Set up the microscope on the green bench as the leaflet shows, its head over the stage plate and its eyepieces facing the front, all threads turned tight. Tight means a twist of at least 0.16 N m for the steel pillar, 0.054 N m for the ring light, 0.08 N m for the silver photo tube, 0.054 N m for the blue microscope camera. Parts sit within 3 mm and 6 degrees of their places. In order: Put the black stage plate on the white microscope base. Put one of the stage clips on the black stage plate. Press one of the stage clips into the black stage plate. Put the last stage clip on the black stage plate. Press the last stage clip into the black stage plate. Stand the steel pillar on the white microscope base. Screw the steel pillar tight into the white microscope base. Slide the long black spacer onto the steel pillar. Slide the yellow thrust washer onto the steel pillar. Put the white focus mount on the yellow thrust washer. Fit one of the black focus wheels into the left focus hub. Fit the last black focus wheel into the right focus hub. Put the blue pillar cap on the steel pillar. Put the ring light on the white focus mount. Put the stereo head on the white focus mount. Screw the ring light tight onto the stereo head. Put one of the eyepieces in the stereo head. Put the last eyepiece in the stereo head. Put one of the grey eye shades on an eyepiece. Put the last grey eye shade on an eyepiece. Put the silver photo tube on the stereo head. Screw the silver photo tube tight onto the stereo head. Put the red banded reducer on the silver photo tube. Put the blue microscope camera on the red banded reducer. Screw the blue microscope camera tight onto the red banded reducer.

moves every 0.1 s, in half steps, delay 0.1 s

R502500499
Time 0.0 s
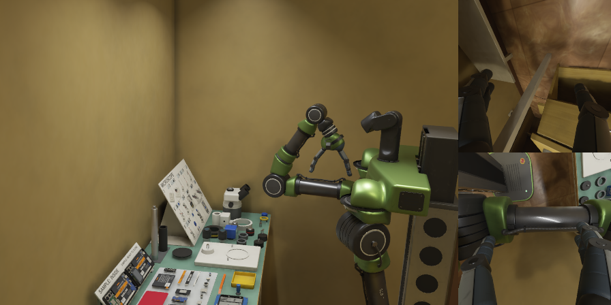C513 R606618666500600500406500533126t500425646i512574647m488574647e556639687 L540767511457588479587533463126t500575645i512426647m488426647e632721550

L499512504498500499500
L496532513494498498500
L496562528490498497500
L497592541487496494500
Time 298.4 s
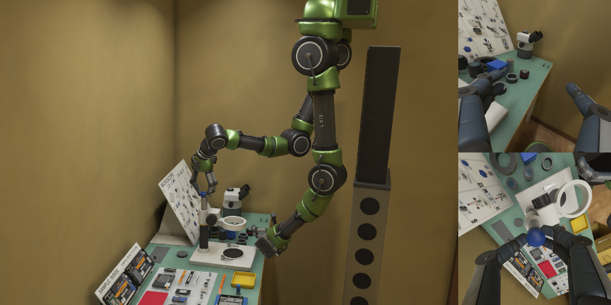C513 R481638646507600498586493449018t500482644i512518646m488517646e570592674 L546677658478517596596488524102t500560645i512441647m488441646e583598576

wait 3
R504498501
hold
hold
R504506501
R504514501
R502520501
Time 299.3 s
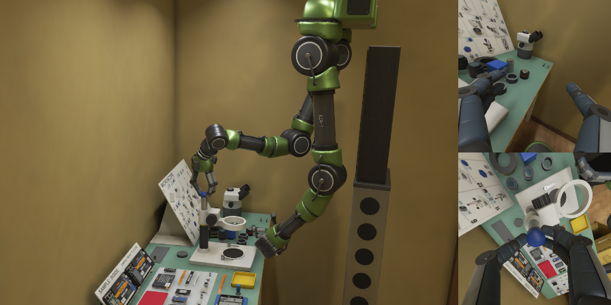C513 R481639646507600497586493449018t500482644i512518646m488517646e571592674 L546677658478517596596488524102t500560645i512441647m488441646e583598576

R504526501
R504528501
R504530501t500533481i500473487m500471487
hold
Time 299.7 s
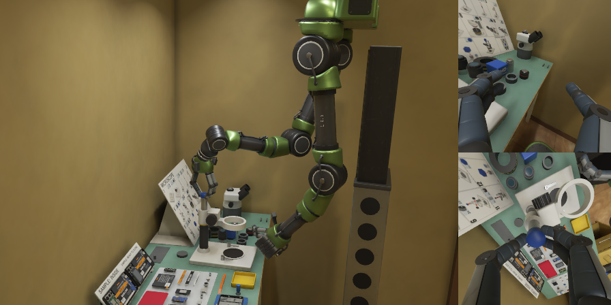C513 R481639646506600497586494449018t500482644i512518646m488517646e571592674 L547677658478517596596489524102t500560645i512441647m488441646e583598576

hold
hold
hold
hold
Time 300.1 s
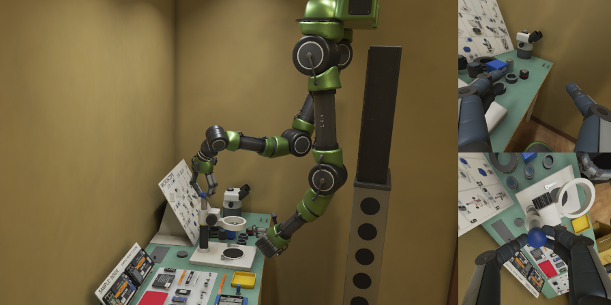C513 R481639646506600497586493449018t500484643i512519646m488518646e570592674 L547677658478517596596489524102t500560645i512441647m488441646e583598576

R506516502
R506506502
R506498502
R504494499
R504492499
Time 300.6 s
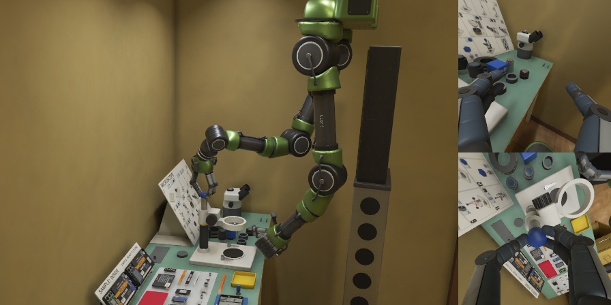C513 R481639646507600497586493449018t500483643i512519646m488518647e571592674 L546677658478517596596488524102t500560645i512441647m488441646e583598576

hold
hold
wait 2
R504496501t500517493i500485495m500484494
R504498501t500501500i500499500m500499500
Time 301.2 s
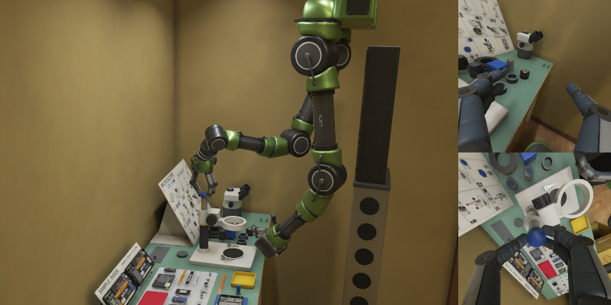C513 R481639646507600497586492449019t500483643i512519646m488518647e571592674 L546677658478517596596488524102t500560645i512441647m488441646e583598576

Rt500499500i500501500m500501500
Rt500498500i500503500m500503500
Rt500498500i500504500m500504500
R504496501t500492500i500508500m500510500
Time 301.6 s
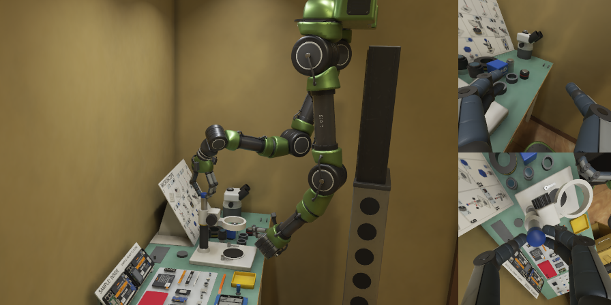C513 R481639646507600498586493449025t500479644i512522646m488521647e571592674 L546677658478517596596488524102t500560645i512441647m488441646e583598576

R504480501t500480501i500516500m500517499
R505464506500502500500t500473501i500522500m500523499
R510470530500510500500t500472501i500526500m500526500
R517492563500520500500t500481500i500521500m500520500
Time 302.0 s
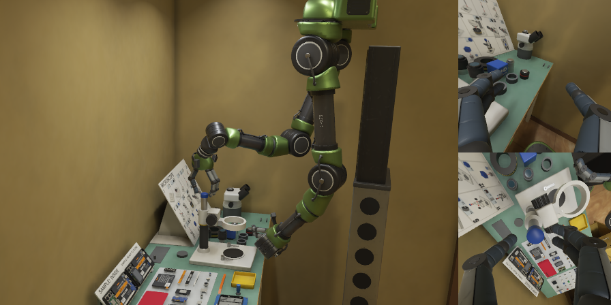C513 R482635647507600497585493448073t500454646i512543647m488544647e571592674 L546677658478517596596488524102t500560645i512441647m488441646e583598576

R522530596500530500500
R522558617502536501500t500496500
R518582624501538502500
R516594623503540503500
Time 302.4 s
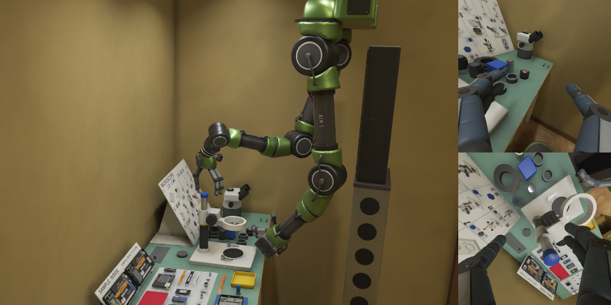C513 R485642665506600496574493433095t500443646i512556647m488555647e576595681 L546677658478517596596488524102t500560645i512441647m488441646e583598576

R516604615503540503500
R517610607505542504500
R518616597507540506500
R517620590507540506500
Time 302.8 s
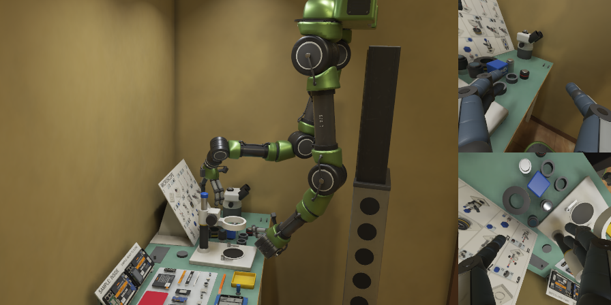C513 R488663686503600498553496415095t500443646i512556647m488555647e580596685 L546677658478517596596488524102t500560645i512441647m488441646e583598576

R516618580507536506500
R514610567505530506500
R511590543503520505500
R506568521
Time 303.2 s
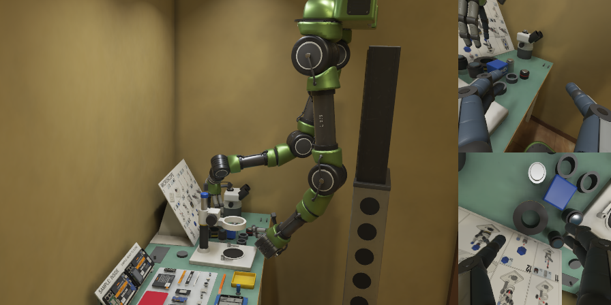C513 R489680696501600499539499408095t500443646i512556647m488555647e577595687 L546677658478517596596488524102t500560645i512441647m488441646e583598576

R504540507501504502500
hold
hold
hold
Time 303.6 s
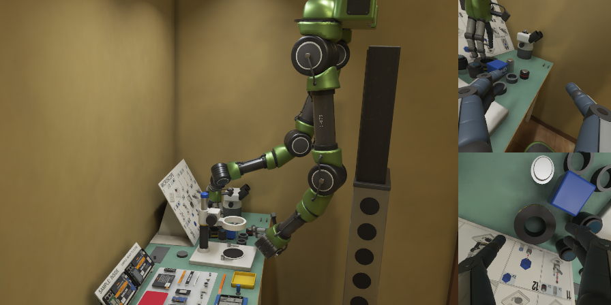C513 R490685697500600500537500407095t500443646i512556647m488555647e576595687 L546677658478517596596488524102t500560645i512441647m488441646e583598576

R501516498
R501534498
R501550498
R501554498
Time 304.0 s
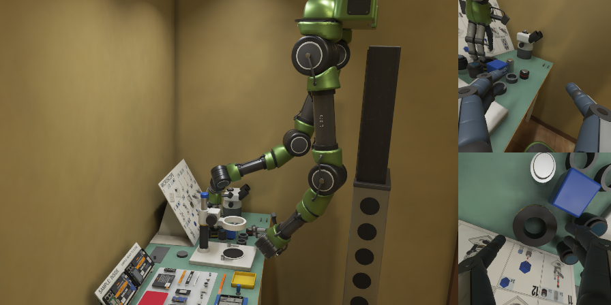C513 R490690697500600500537500407095t500443646i512556647m488555647e573594687 L546677658478517596596488524102t500560645i512441647m488441646e583598576

R501552498
R502546499
R502530499
hold
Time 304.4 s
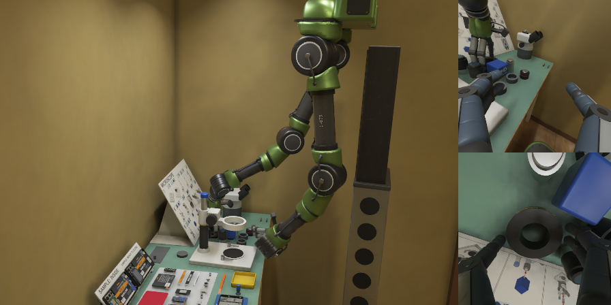C513 R489698696500600500538500407095t500443646i512556647m488555647e566591686 L546677658478517596596488524102t500560645i512441647m488441646e583598576

hold
hold
hold
Rt500505500i500496500m500496500
hold
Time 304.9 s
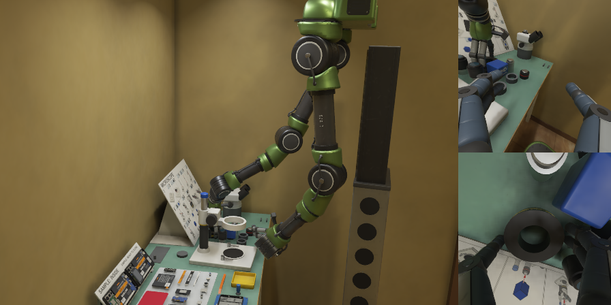C513 R490698696500600500537500407094t500444646i512556647m488555647e566591686 L546677658478517596596488524102t500560645i512441647m488441646e583598576

Ri500496500m500496500
Rt500499500i500496500m500496500
Rt500499500i500496500m500496500
Ri500496500m500495500
Ri500495500m500495500
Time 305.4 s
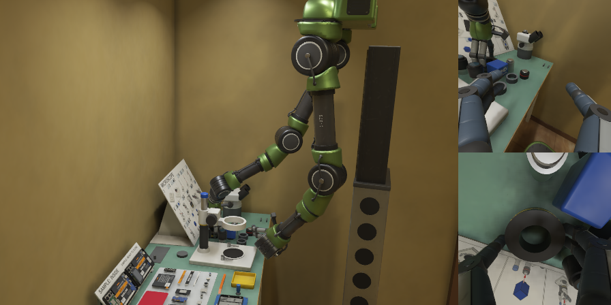C513 R490698696500600500537500407086t500446646i512549647m488549647e566591686 L546677658478517596596488524102t500560645i512441647m488441646e583598576

Rm500500499
Ri500495500m500501500
Rt500507500i500497500m500496500
Rt500514500i500492500m500490500
Rt500520500i500487500m500486500
Rt500518500
Rt500519499i500484499m500485499
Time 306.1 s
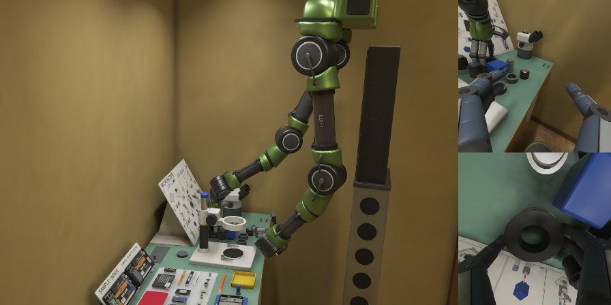C513 R490698696500600500537500407082t500449645i512547647m488547647e566591686 L546677658478517596596488524102t500560645i512441647m488441646e583598576

R502488501m500484499
R502466501
R502442501
R504424499
R528414491500502500500
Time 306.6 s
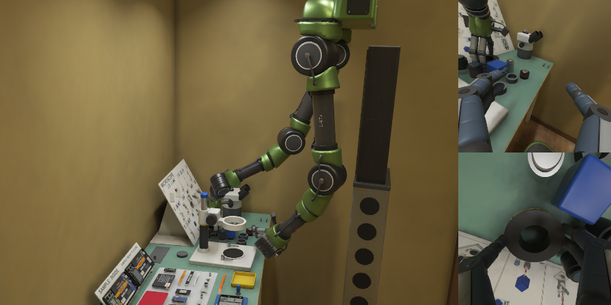C513 R490691696500600500537500407081t500449645i512547647m488547647e572594687 L546677658478517596596488524102t500560645i512441647m488441646e583598576

R564408481499506498500
R605416468499508498500
R635430460499510498500
R651454452499512498500
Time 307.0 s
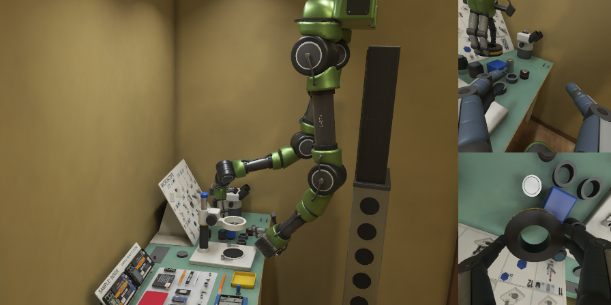C513 R500678693500600499535499406081t500449645i512547647m488547647e592599688 L546677658479517596596488524102t500560645i512441647m488441646e583598576

R659474448500514500500
R655492445500514500500
R647506445500514500500
R625514451500514500500
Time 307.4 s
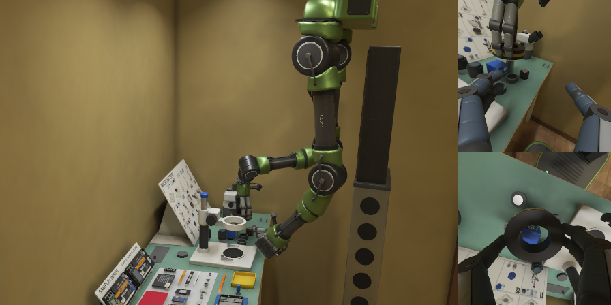C513 R529674683500600500527500404081t500449645i512547647m488547647e613599693 L546677658478517596596488524102t500560645i512441647m488441646e583598576

R597516460500512500500
R562514472
R532508484
R512504493501502498500
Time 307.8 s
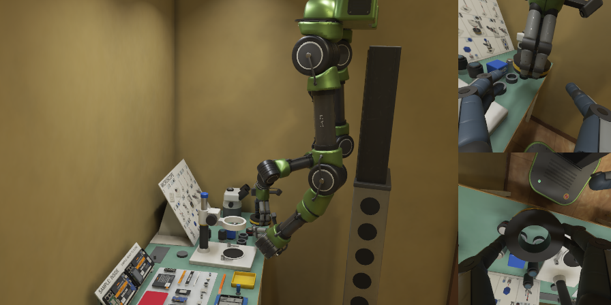C513 R542676677499600500521500402081t500449645i512547647m488547647e620597698 L546677658478517596596488524102t500560645i512441647m488441646e583598576

hold
hold
hold
hold
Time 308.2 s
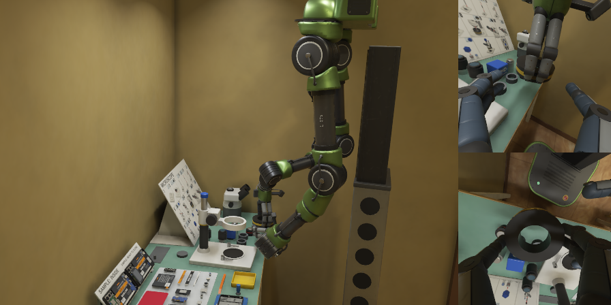C513 R542676677500600500521500402081t500449645i512547647m488547647e620597698 L546677658478517596596488524102t500560645i512441647m488441646e583598576

hold
hold
R501500498
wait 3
L495504524
L490508547502500501500
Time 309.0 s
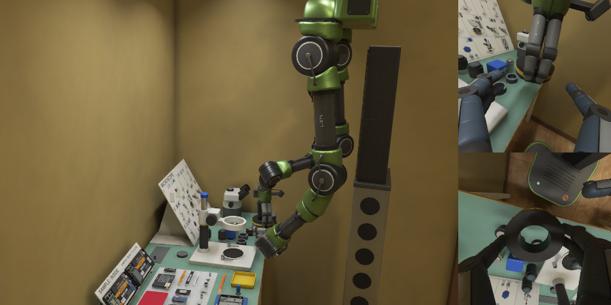C513 R542676677500600500521500402081t500449645i512547647m488547647e619598698 L546677659478517596596488524102t500560645i512441647m488441646e583598576

L484510568
L483512572
L484510568
L489510559
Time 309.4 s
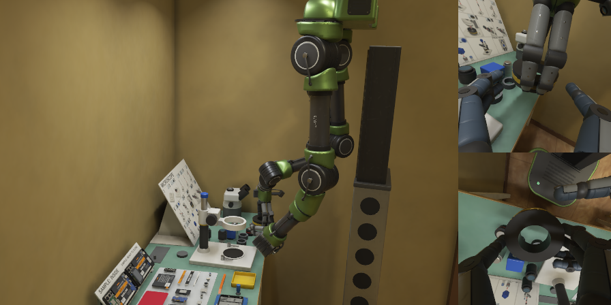C513 R542676677500600500521500402081t500449645i512547647m488547647e619598698 L544679669478516596596488524102t500560645i512441647m488441646e573599581

R502500501 L495506538
hold
L501500504
hold
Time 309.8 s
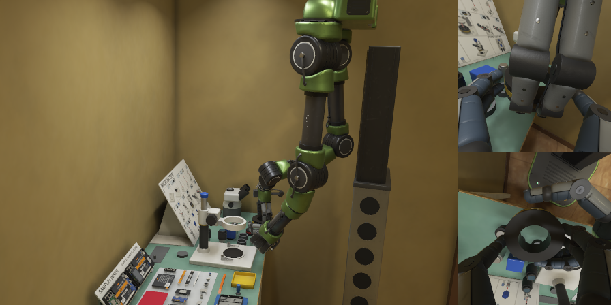C513 R542676677500600500521500402081t500449645i512547647m488547647e619598698 L543680675478516596596488524102t500560645i512441647m488441646e569599585

hold
Lt500490500i500508500m500509500
Lt500487500i500512500m500512500
Lt500487500i500511500m500512500
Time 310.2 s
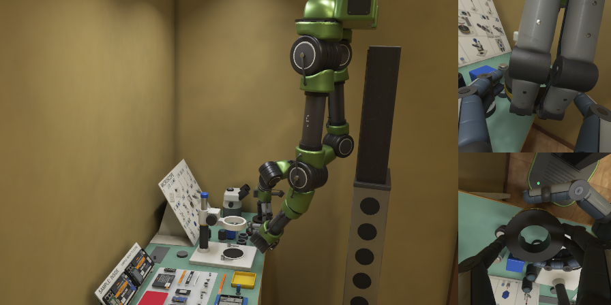C513 R542676677500600500521500402081t500449645i512547647m488547647e620598698 L543680675478516596596488524088t500553645i512448647m488448646e569599585

Lt500499500i500504500m500504500
Lt500494500m500502500
Lt500488500i500509500m500505500
Lt500482500i500512500m500509500
